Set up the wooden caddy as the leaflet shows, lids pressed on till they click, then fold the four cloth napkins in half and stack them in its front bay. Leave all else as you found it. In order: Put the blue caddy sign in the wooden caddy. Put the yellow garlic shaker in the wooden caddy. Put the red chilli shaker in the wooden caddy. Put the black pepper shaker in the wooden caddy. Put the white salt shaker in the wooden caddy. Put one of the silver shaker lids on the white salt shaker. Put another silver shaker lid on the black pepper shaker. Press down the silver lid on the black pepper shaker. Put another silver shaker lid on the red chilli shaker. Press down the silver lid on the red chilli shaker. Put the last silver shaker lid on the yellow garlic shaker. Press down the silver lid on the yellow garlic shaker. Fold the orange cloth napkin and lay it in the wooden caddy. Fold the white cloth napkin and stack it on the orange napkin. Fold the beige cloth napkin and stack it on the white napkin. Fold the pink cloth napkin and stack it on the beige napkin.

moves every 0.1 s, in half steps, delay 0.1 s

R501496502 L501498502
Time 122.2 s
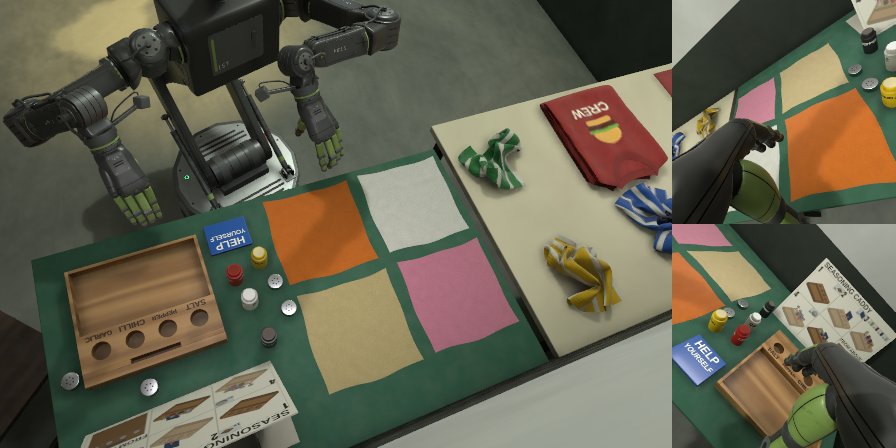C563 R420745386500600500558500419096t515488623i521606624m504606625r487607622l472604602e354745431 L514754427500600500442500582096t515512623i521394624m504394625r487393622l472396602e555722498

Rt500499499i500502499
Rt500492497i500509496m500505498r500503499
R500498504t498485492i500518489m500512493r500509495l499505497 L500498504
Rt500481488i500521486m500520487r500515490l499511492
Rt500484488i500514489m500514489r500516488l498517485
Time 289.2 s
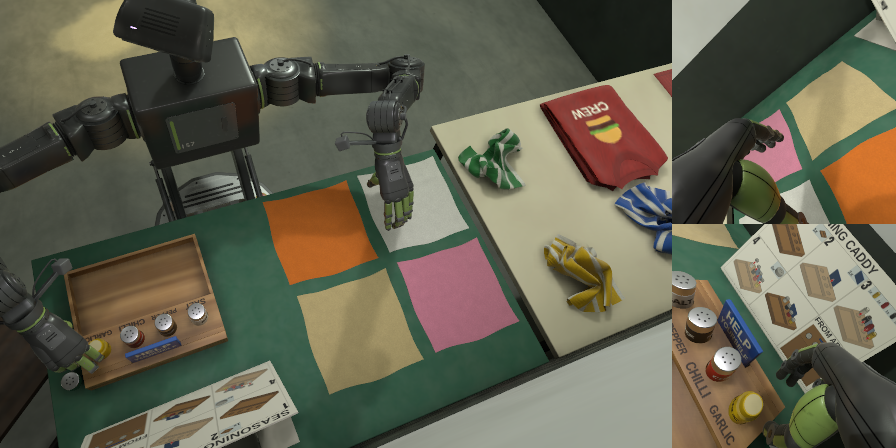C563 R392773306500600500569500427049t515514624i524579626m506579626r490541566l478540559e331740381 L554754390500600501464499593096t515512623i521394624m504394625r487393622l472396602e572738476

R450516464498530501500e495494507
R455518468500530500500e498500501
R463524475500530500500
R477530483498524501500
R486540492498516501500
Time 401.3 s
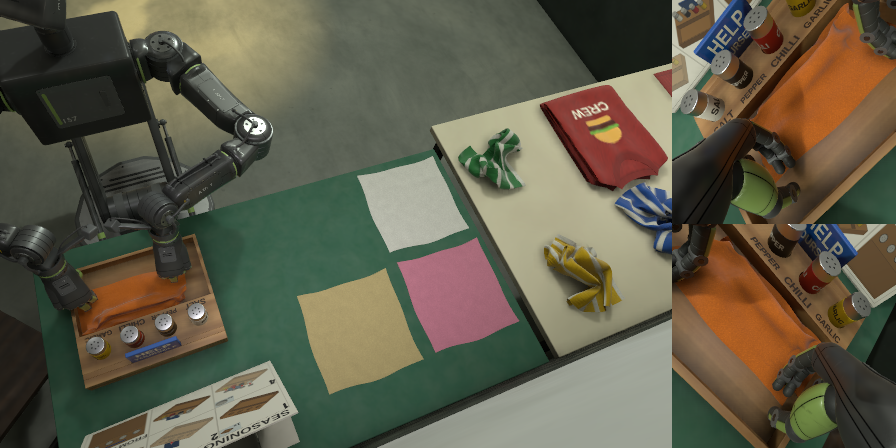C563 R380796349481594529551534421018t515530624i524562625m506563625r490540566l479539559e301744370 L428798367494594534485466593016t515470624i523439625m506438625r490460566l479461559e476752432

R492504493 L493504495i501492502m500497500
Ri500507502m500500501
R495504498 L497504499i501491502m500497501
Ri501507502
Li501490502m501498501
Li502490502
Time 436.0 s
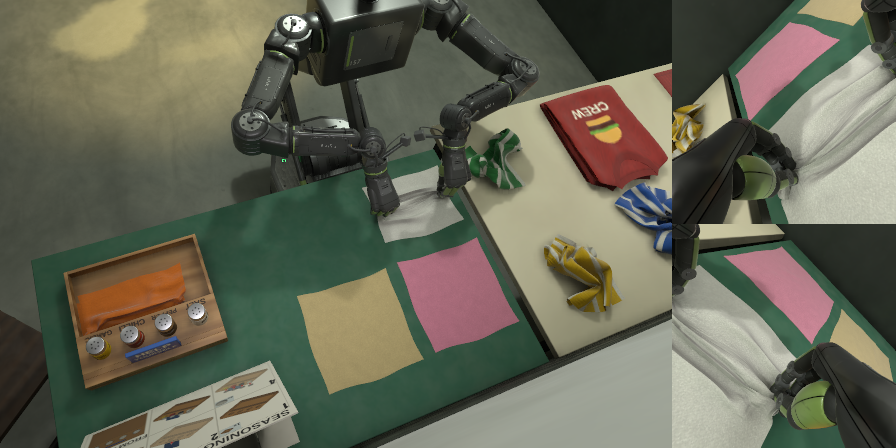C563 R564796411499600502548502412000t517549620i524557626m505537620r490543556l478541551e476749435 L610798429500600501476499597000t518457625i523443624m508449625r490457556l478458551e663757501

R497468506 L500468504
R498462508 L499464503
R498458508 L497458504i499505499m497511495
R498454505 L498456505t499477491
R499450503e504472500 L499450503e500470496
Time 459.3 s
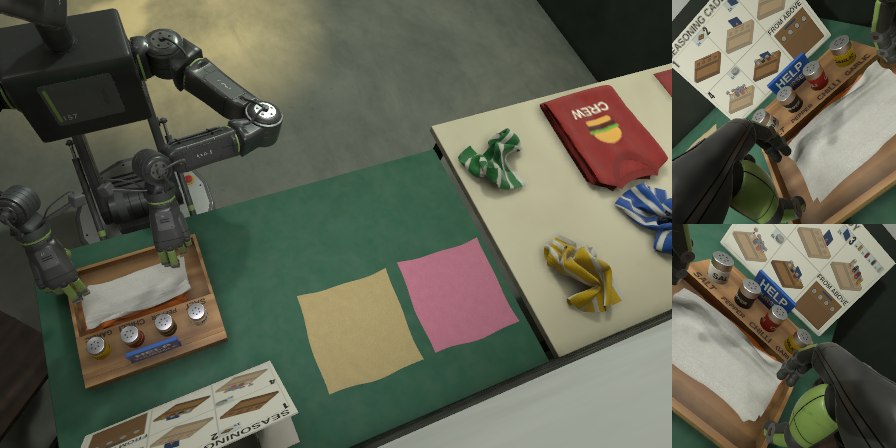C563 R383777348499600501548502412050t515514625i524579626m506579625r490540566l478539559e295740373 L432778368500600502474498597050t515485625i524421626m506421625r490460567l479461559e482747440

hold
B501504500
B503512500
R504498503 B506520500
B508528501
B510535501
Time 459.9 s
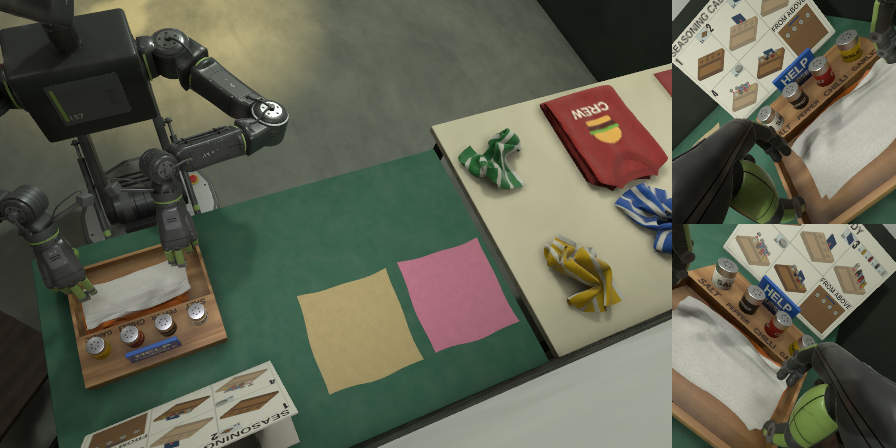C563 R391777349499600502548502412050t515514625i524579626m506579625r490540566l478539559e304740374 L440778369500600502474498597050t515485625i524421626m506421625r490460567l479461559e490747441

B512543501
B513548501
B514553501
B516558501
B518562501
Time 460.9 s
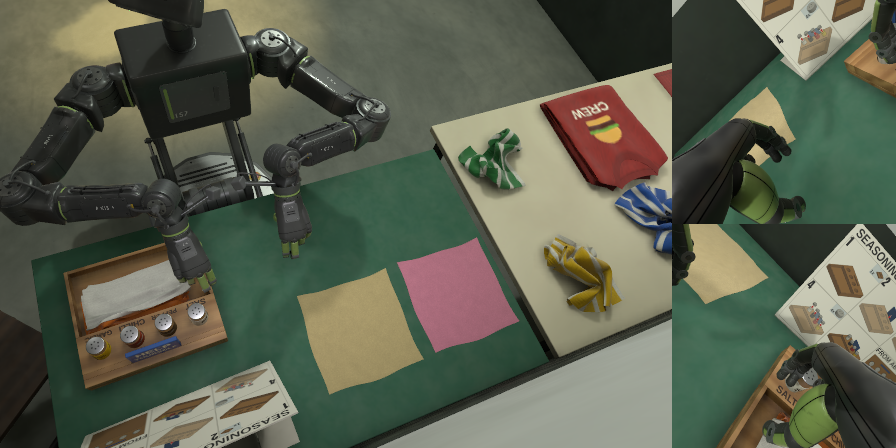C563 R458777356499600502549502413050t515514625i524579626m506579625r490540566l478539559e371740380 L507778377500600502473498596050t515485625i524421626m506421625r490460567l479461559e557747448

B518563501
B517559501
B515555501
B514550501
L495496503 B512545501
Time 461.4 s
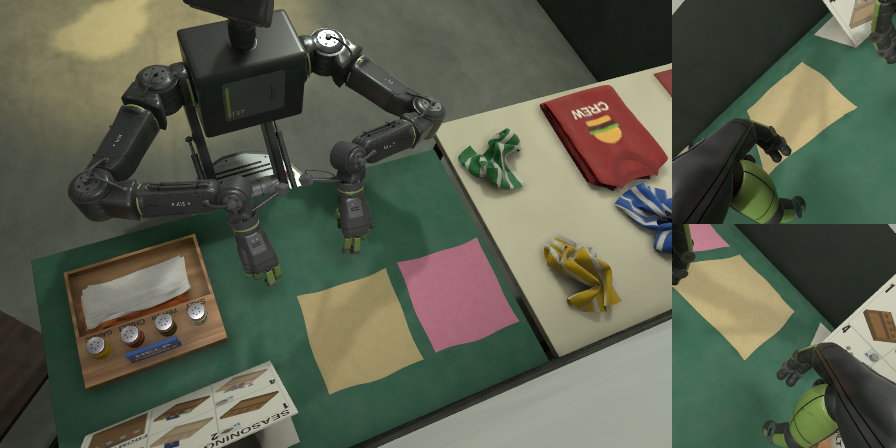C563 R495777360499600501549502413050t515514625i524579626m506579625r490540566l478539559e404740383 L543778381500600502473498596050t515485625i524421626m506421625r490460567l479461559e590747452

B511538501
B508530501
B506523500
B504516500
B502508500
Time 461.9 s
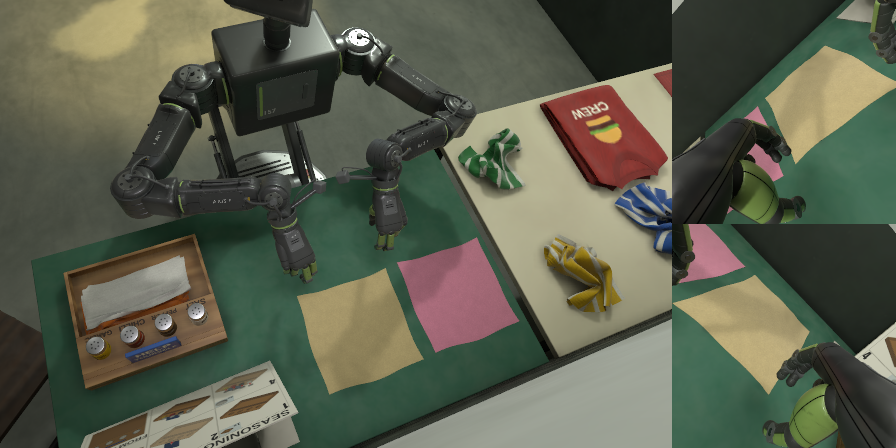C563 R509777362499600501550502413050t515514625i524579626m506579625r490540566l478539559e420740385 L557778383500600502473498596050t515485625i524421626m506421625r490460567l479461559e606747454

hold
hold
hold
hold
hold
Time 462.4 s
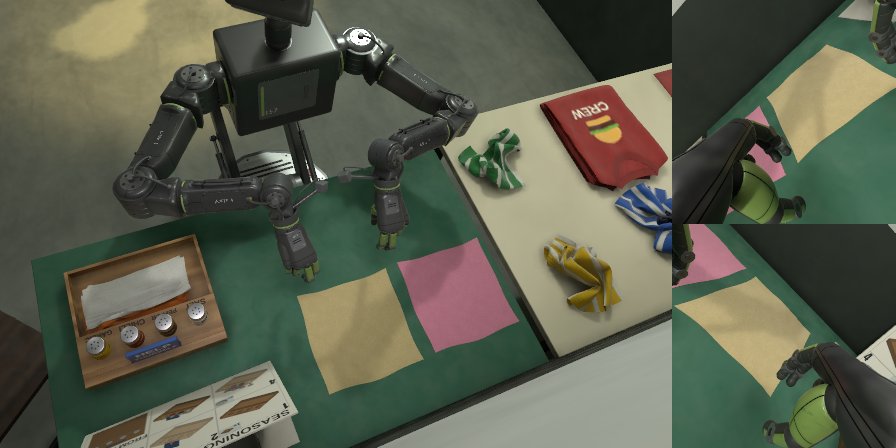C563 R508777362499600501550502413050t515514625i524579626m506579625r490540566l478539559e421740385 L557778382500600502473498596050t515485625i524421626m506421625r490460567l479461559e606747455

R507498487t500497500i500503500m500503500 L507498487t500503500i500497500m500497500
R513496470500502500500 L510498469
R520496453500504500500 L516498450500498500500
R525496443 L521498438
R528496434497504499500 L523498430498498501500
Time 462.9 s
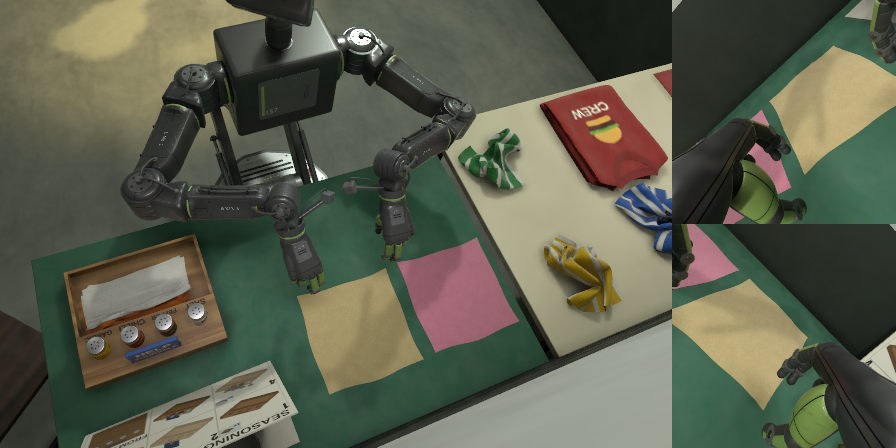C563 R513776352499600502548502412055t514512625i524582626m506582625r490540566l478539559e427741384 L561778372500600502472498596055t515488625i524418626m506418625r490460567l479461559e603747451

R529498432497506499500 L527498428
R529504432 L528502427
R527510433e550498495 L528508430
R524520436 L526520435e468500472
R522526444 L524528444
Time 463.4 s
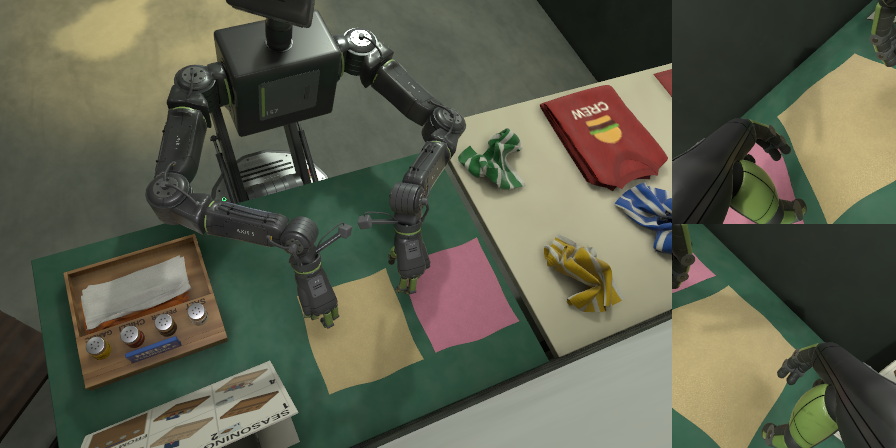C563 R522780331499600502546502411055t514512625i524582626m506582625r490540566l478539559e440741383 L569782351499600502471498596055t515488625i524418626m506418625r490460567l479461559e595748442

R517526456 L519526455
R510522469 L513524470
R504510486 L506510485
R502502499 L501502497
hold
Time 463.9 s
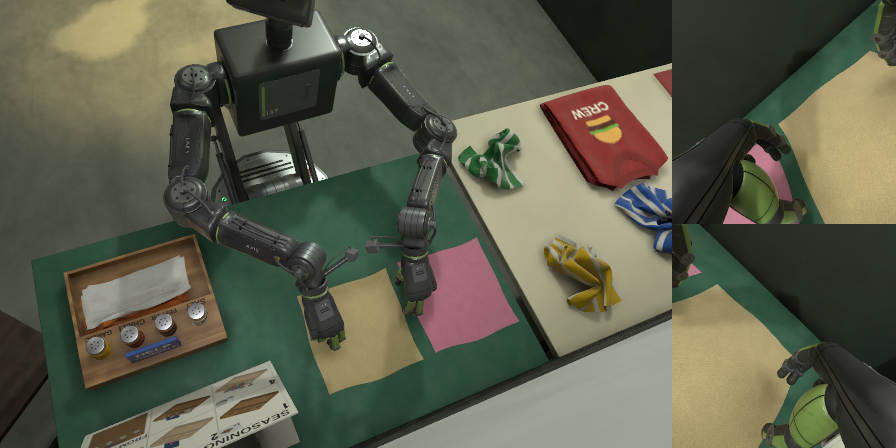C563 R524784325499600502546502411055t514512625i524582626m506582625r490540566l478539559e445743383 L572786345500600502471498596055t515488625i524418626m506418625r490460567l479461559e590749439

hold
R494506497 L494506494498498501500
R488518491 L487516484
R483530486 L481528478
R484536488 L483534477
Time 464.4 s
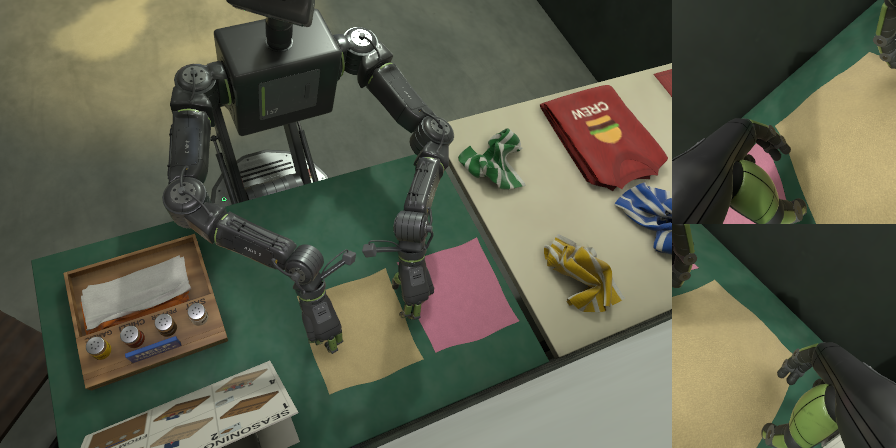C563 R522788323499600501546502411055t514512625i524582626m506582625r490540566l478539559e444746382 L569790341499600501471499596055t515488625i524418626m506418625r490460567l479461559e587751437

R489540492498502501500 L487542484
R495540496 L493542492
R498536501 L499536498
R499526503 L499526503
R499512503 L499512503
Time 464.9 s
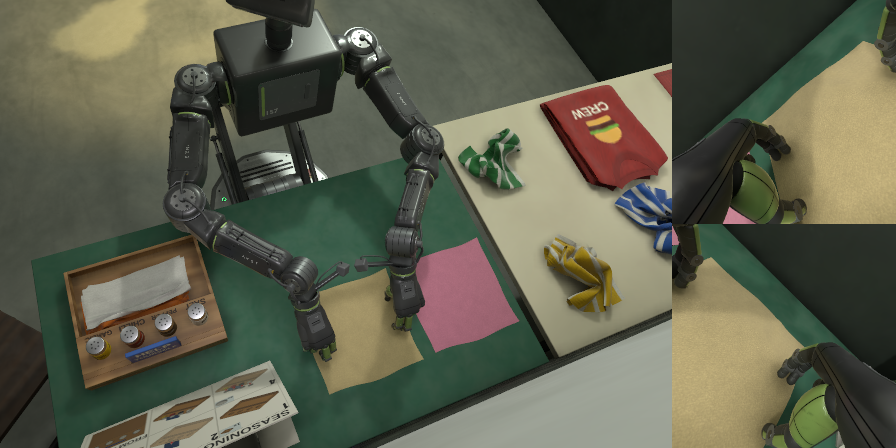C563 R521799322499600501545501411055t514512625i524582626m506582625r490540566l478539559e444751383 L567801339499600501471499596055t515488625i524418626m506418625r490460567l479461559e583756435

L501502502
hold
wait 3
R499502503 L499502503
R499512503 L499512503
R499518503 L499518503
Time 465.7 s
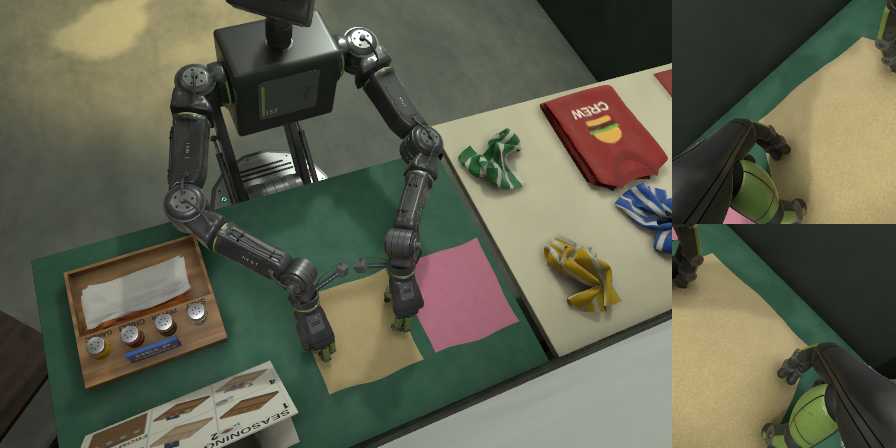C563 R521800322499600500545501411055t514512625i524582625m506581625r490540566l478539559e444752383 L567802338499600501471499596055t515488625i523418626m506418625r490460567l479461559e583757435

R499524503m500501500 L500522504
R499524503503500501500 L501524502t500501500
Rt501499500 Li500500499
L501522502
hold
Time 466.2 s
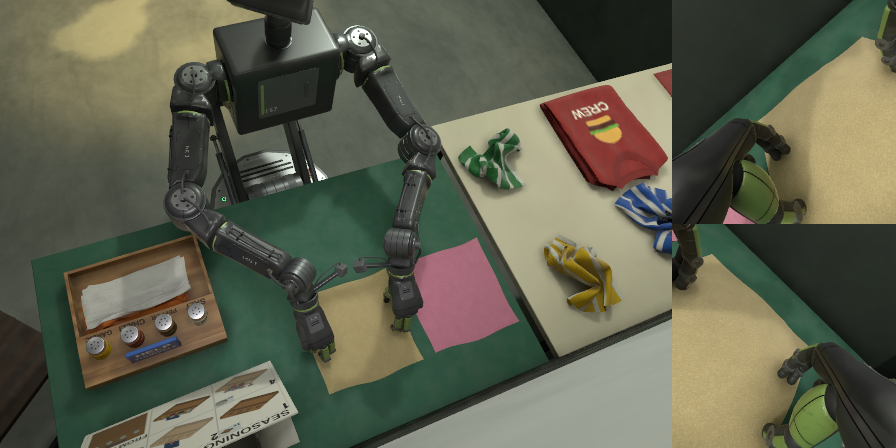C563 R521800322500600500545500411055t514511624i524582625m506582625r490540566l478539559e444752383 L567802339499600500471500596056t515488624i523418625m506418625r490460567l479461559e583757435

Rm500501501 Lm500499501
Rt502499500
Rm500502501 Lt501502500
Ri500501500
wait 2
R499522503m501503501 Li500500501m501499502
Rt501505500i500495500m500496500 Lt500495500i500505500m500504501
Li500505500
Li500505500m500505500
Rt501501500i500495500m500495500 Li500505500m500500501
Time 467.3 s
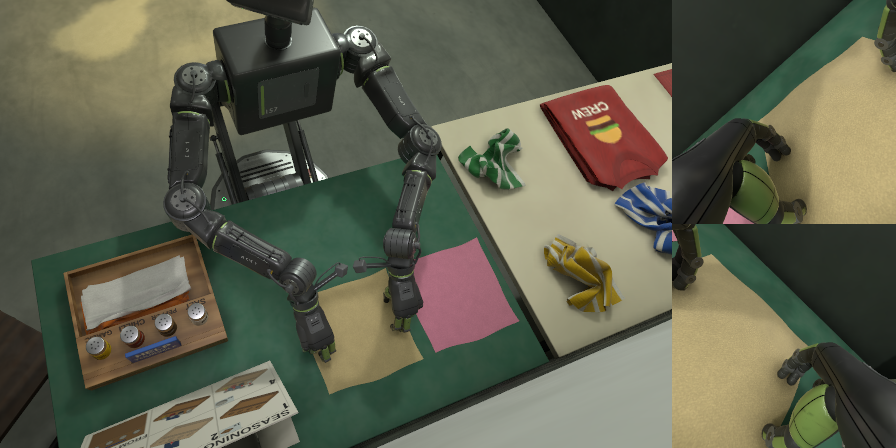C563 R521800321500600500545500411055t514511624i524581625m506581625r490540566l478539559e444752383 L567802338500600500471500596053t515489624i524422625m506419625r490460567l479461559e583757435

L500520504i500505500
Ri500499500m500500501 Lt500499500
Rt501514499i500495499m500495499r500500499l501500499 Li500505500
Rt502526497i499489499m500490498r500500497l501500497 Li500505500
Rt503534494i499485498m500486497
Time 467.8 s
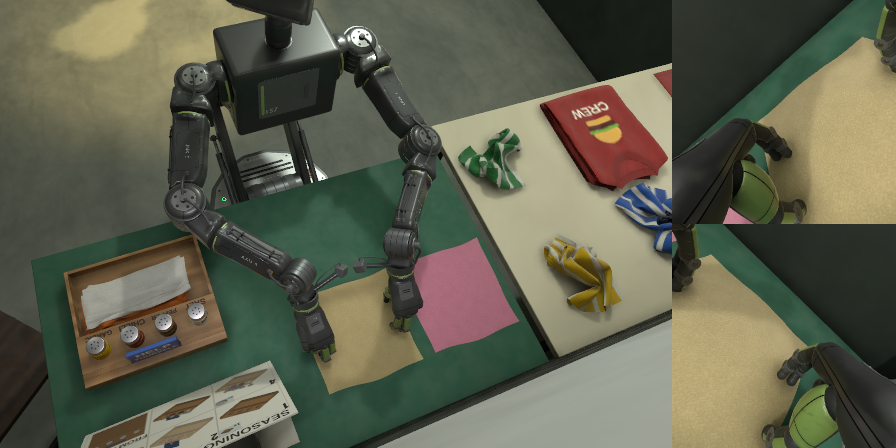C563 R521800322500600500545500411050t514513624i523579625m506576624r491540565l479539558e444752383 L567802338500600499471501596052t515489624i524424626m506419625r490460567l479461559e583757435

R498520501t503532493i499484498m500488497r500500497l500500497 Lt500498500i500501500m500501500r500500499
Rt503522493i499482497m500490498r500500497 Lt501486499i499506499m500506499r500500498l500500499
R497520506t501510497i499482497m500491499l500501498 Lt502475497i499512498m500511498r500500497l500500497
Rt500506499i499481497m500493499r499500497l501501498 Lt503466493i499516497m500514497r500500497l501500497
R496522509t500504499i499482496m500494499l500501498 Lt503468492i499518496m500511497r500500497l501499497
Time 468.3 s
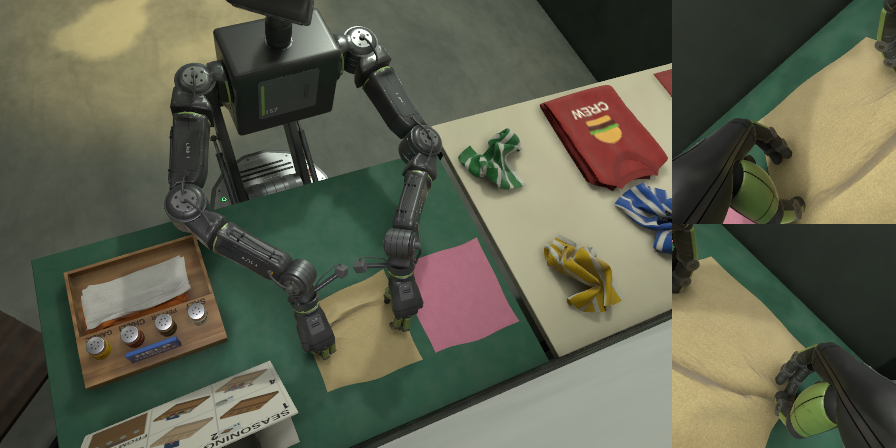C563 R521800321501600499545499410000t517548617i523569624m506559621r490540560l479540554e444753383 L567802338499600500471500596029t516473623i524428625m506429623r490460564l479461557e583757435

Rt500505499i498483496m500494499r500501497l500501498 Lt502478493i498518496m500510498r500500497
Rt500505499i498483497l500501498 Lt501491497i498518496m500508498r500500497l501499498
R499498503500500500500i498483496m499495499r500501498 L499498503500500500500i498518496m500507499r500500497l500500498
Rt500505498i498484496m499494499r500501498l500501499 Lt500496500i499516497m500506500r500500497l500500498
Rt501507497i498489496m500494498 Lt500494499i499513497m500506500r500499497l500500498
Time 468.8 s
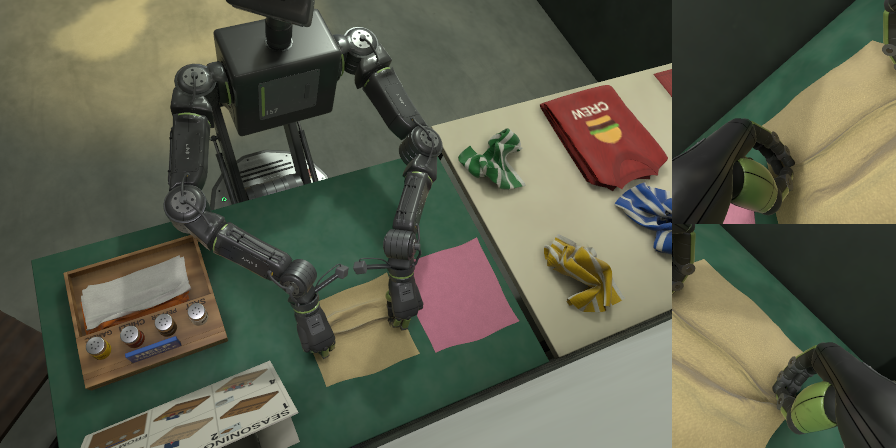C563 R521800320502600499544498410000t517551617i523557623m505553621r490541557l479542551e443753383 L568802337499600498470501595000t517454617i523441624m506442621r490460559l479460553e583757435

Rt501508497i498489497m500494498r500501499 Lt500491497i498513496m500506499l500499498
Rt501509496m500494498r499502499 Lt501489496i497514495m499507498
Rt501510496i499488496 Lt501488495i497515495m499507498r500499499l500499499
Rt501511495i499487495m500493497 Lt501487495i498515495l500499499
Li498516495m500506498r499499499
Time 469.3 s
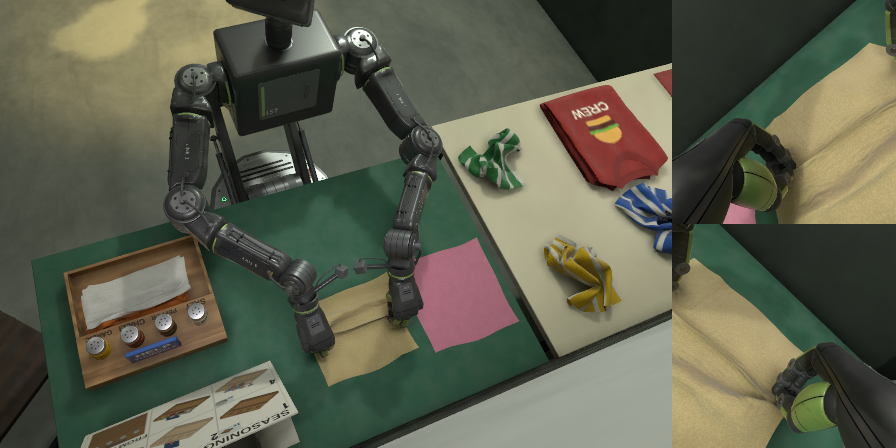C563 R521800320501600499544498410000t517551618i524556624m506551622r490543556l478542551e444753383 L568802338499600499470501596000t516453619i523444625m505447622r490459557l478459551e583757435

Rt501512494 Lt502486494m500506498r499499499
Rt498486506i499502501m500505504r500499502l500499502 Lt502485493i497516494m500506497r499499499
Rt498490506i499498501m500501504r500497510l501497509 Lm500506498
Rt498492505m500500503 Lt502484493i496516494r500499500
Rt499499502i500496501m500496501 Lm500506497
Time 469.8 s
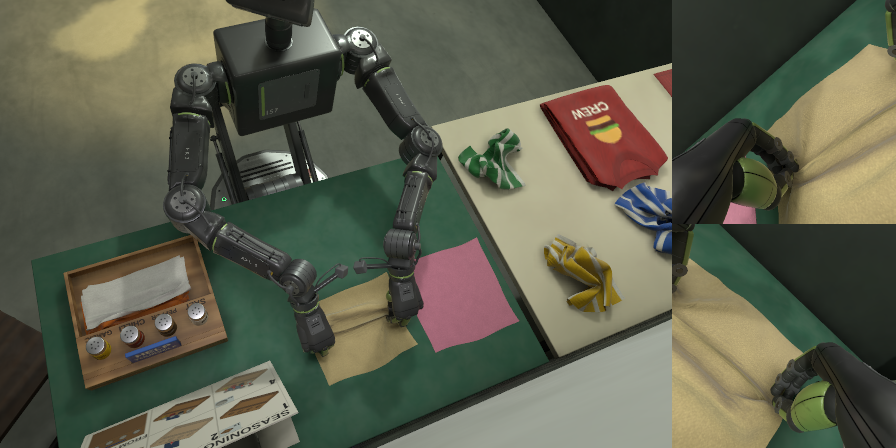C563 R521800320501600499544498410000t516543624i524554625m506552625r490540565l479539559e444753383 L568802338499600499470501596000t516452620i525447626m506449622r490457556l478458551e583757435

Rt499502501i500495500m500495500 Lt502483492i495516493m500507497
Rt499503500i500494499 Li495517493
R499502503t499505500i499494498m500496499 Lm499508497
Rt500507497i498495498m499495497l500500499 Lt500483491i491515494
Rt502519492i496490496m499490494r500500498l500500497 Lt500482491m499506497
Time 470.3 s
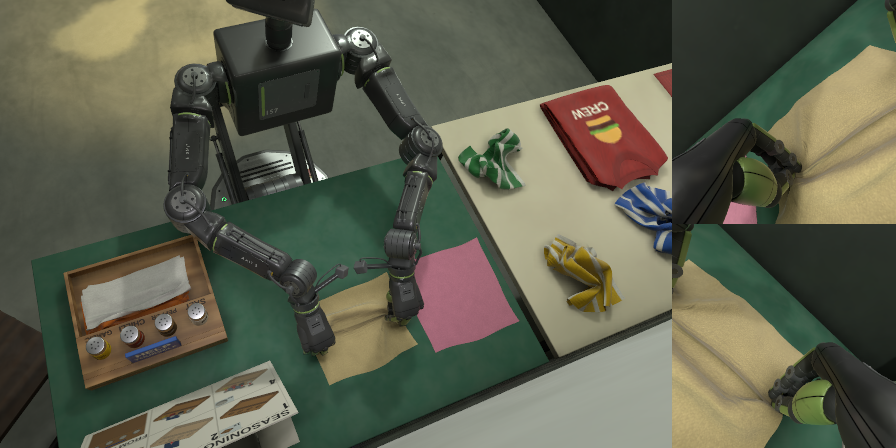C563 R521800320501600499545498410000t515543625i524551626m506549625r490540566l479539559e444752383 L568802337499600498470501596000t517452621i527449626m506452622r490457556l478458551e583757435

Rt503531486i494484493m498485491r500500497
Rt503532485i495483492m497485491l501500497 Lt501482491i493516493
Rm497486492r500500497l501501497 Lm500506497
Ri493487493r500500497 Lt501482491
Ri494485493l500501498 Lt501481490m499507496
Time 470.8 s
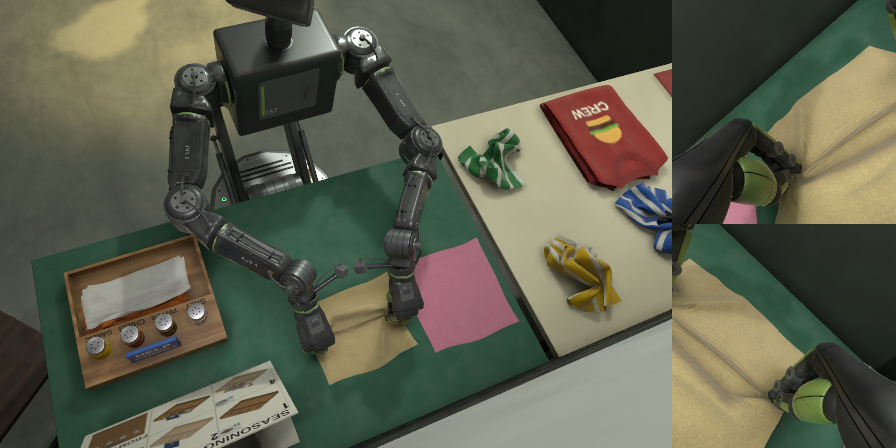C563 R521800321501600499545498410000t515546624i523550625m506546624r490540561l479540555e444753383 L568802338499600498470501596000t518452621i528449626m506452622r490457556l478458551e583757435

Ri495483492r500501497l500500498 Li491516493
Rl500501498
Ri494485493m498487492r500501497l500501498
Rl500501498 L504504503i495519492m501507497
Rr500501498
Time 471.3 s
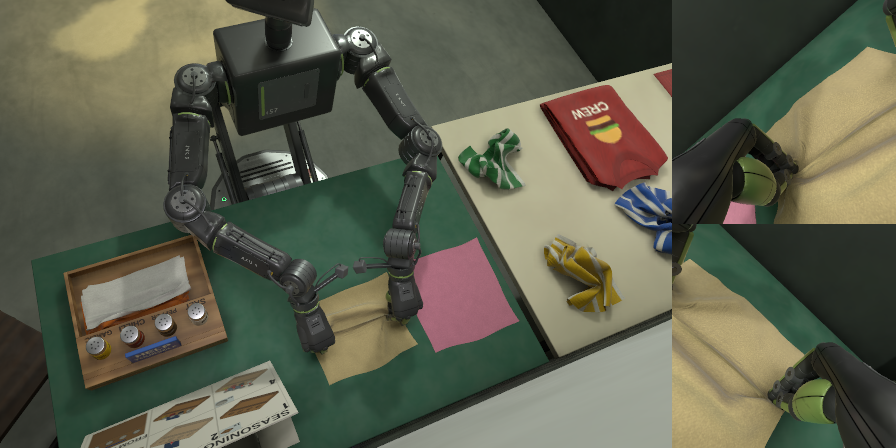C563 R521800321501600499545498410000t516546624i526547625m506546624r490541557l478541552e444753383 L567802338499600498471501596000t515451621i523448626m504452622r490457556l478458551e583757435

Lt503481491
Rr500502499
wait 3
R500498500t502527487i494488494m498488493 L504502503t502483491i496518492m500506496
R500496500t502524489i494489495m498489494 L504500503t502485492i496517493m500505497
R501492502t502523490m498490495 L502498504t501486494i496516494m500504498
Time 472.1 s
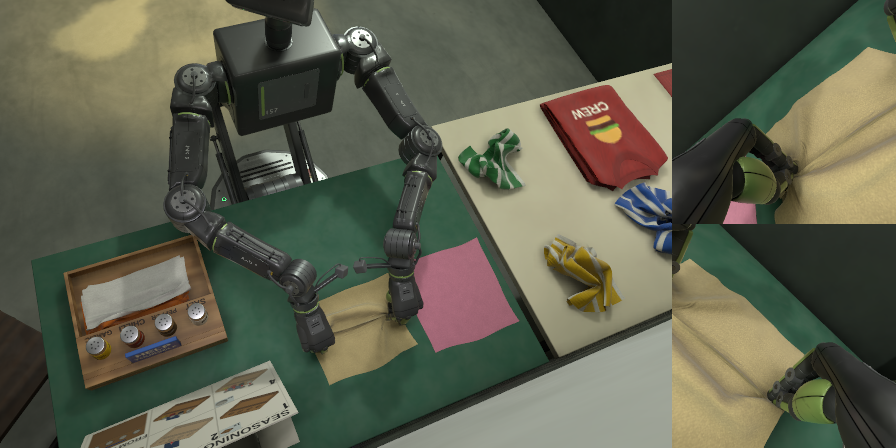C563 R521800320501600499545499410000t515546625i521552626m506545624r490543556l478542551e444752383 L567801337499600499471501596000t517452621i526450626m506453622r490457556l478458551e583757435

R499488503t502522491m499491495 L502494504t501487494i494513495m499504498
R499484503i496488495m498491495 L502488504i494510496
R499484503m498492495 L499482503t501488495
R501482502t501521491 L499480503m500503498
R501478502t498498499i498501500m499505500r500499501l501500501 L499480503t501489495
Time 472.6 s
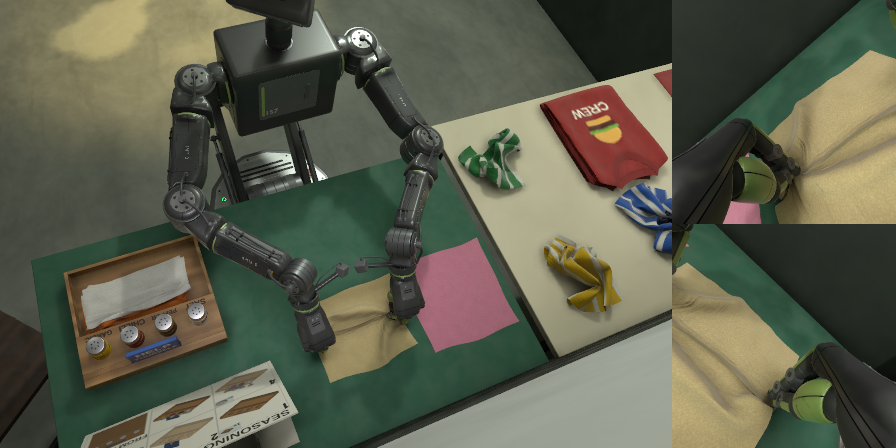C563 R521797320501600499545499410000t517545625i526549625m507545625r490543556l478542551e444751383 L568799338499600499470501596000t516451622i526452625m506453623r490457556l478458551e583756435

R501476502r500498505l501499504 L499478503
R499474503t498498500r500498507l501498505 L499474503
R499474503t499505498i498496498m500501500r500499505 L499472503
R499472503t500502499i499497499m500502501r500500501l500500501 L499472503
R501472502t500501499 L499472503
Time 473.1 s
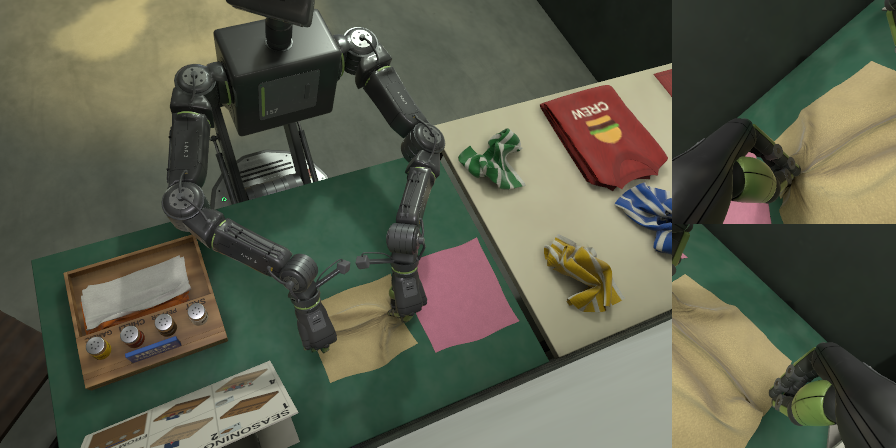C563 R521790320501600499545498410000t516546624i524552626m506548624r490541562l479540556e444748383 L568792338499600499470501595000t516451622i526452625m506452623r490457556l478458551e584753435

R501470502i499497499m499502501 L501470502
R499472503t500501499 L501472502
R499482503 L499482503
Rr500500499 L499492503
Ri500498499l500500499
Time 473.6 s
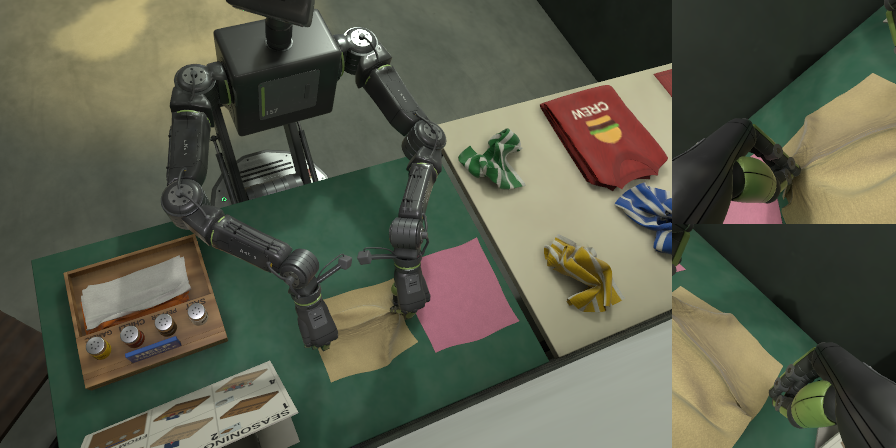C563 R521785320501600499545498410000t516545623i524552626m505548624r490541562l479540556e444746382 L568787338499600499470501596000t516451622i526452625m506452623r490457556l478458551e583750434

hold
Rt500501499
Ri499499500m499503502
R502498504t500493501i500505501m500509503r500500501l501500501
R505500504t500480502i501515502m499520503r500500502l501499503
R506502506501498502500t500472501i502525501m500527501r500501504
R507504505t500478500i500518500m501519500l500499503
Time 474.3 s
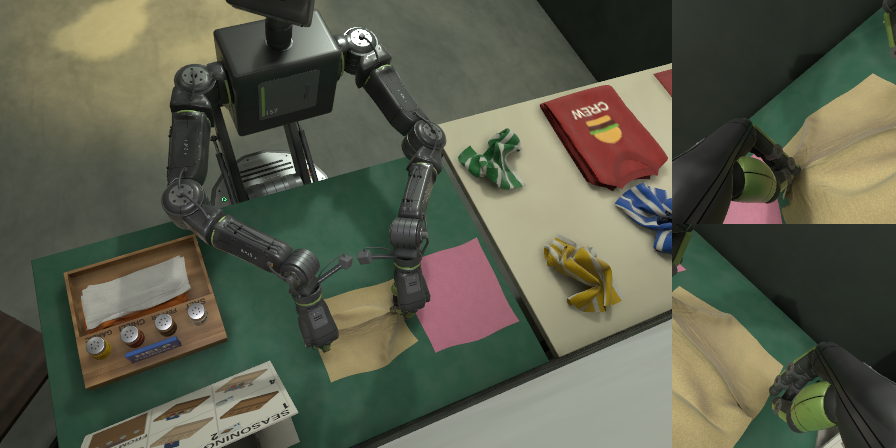C563 R522786321501600499545499411014t516533624i526562627m504562627r490541562l479539557e445746383 L568787338499600499470501596000t516451622i526452625m506452623r490457556l478458551e583750434

R508506507501496502500i498511498m501511499r500500502
R508510507
R507512505503498501500t500499500m501501499r500499501l500500501
R506516506503498501500
R506518506t499501500
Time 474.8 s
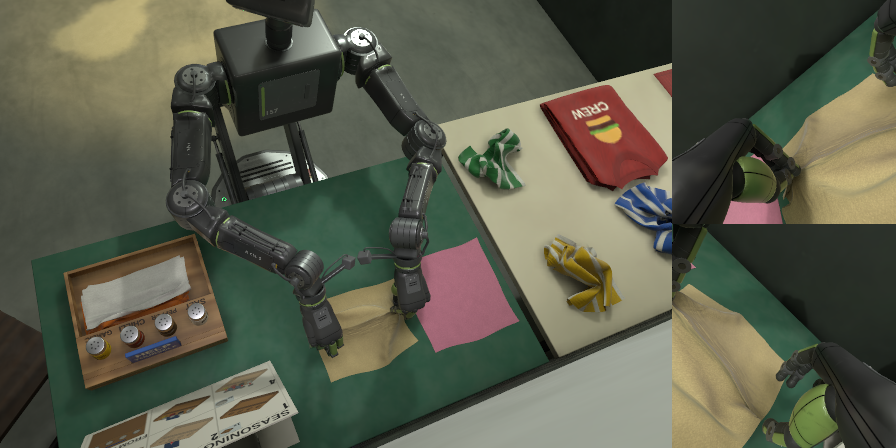C563 R524789322500600501547501412046t516516624i524577626m506577625r490541566l479539560e447748383 L568787338499600499470501596000t516451622i526452625m506452623r490457556l478458551e583750434

R506520506500498500500i500499500m500499500
R505520504m500499500e507506501
R501520502e503502501
R499520503e504510500
R497520504e504516500
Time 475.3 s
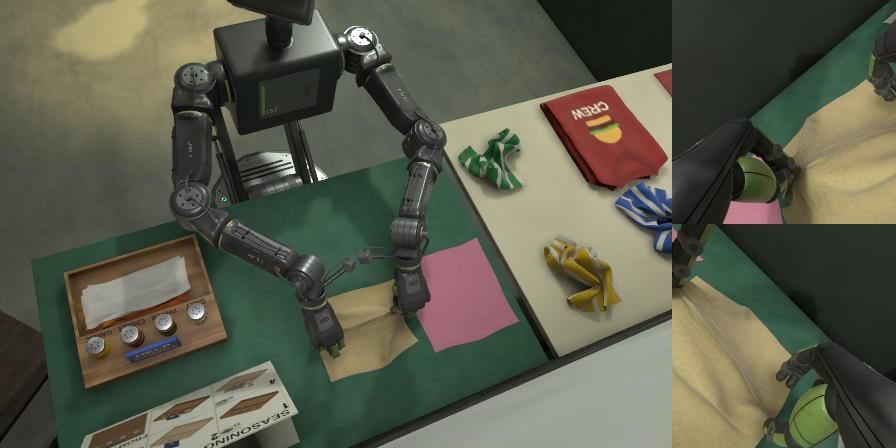C563 R525795322500600501548501412045t515517624i524576626m506576625r490541566l479539560e447750383 L568788338499600499470501596000t516451622i526452625m506452623r490457556l478458551e583750434

R499512503e506510499
R499514503e504508500
R499508503
hold
R501498502
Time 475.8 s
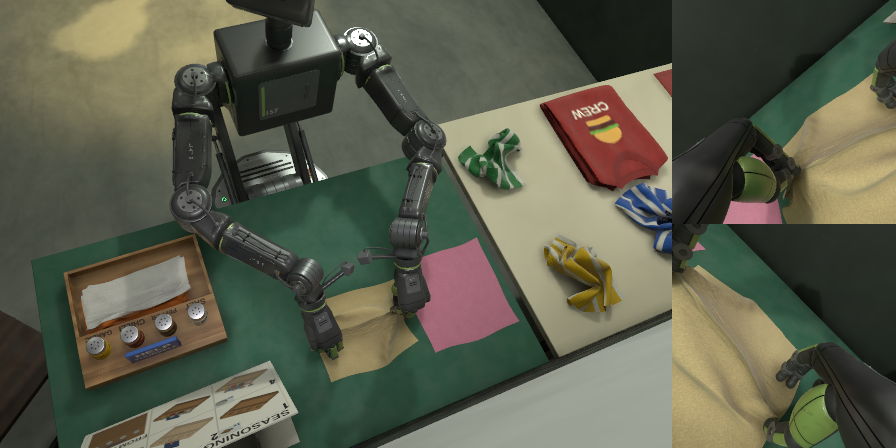C563 R525799322500600501548501412045t515517624i524576626m506576625r490541566l479539560e447752383 L568787338499600499470501596000t516451622i526452625m506452623r490457556l478458551e583750434

hold
hold
R499498503
R499500503
R499508503
R499516503
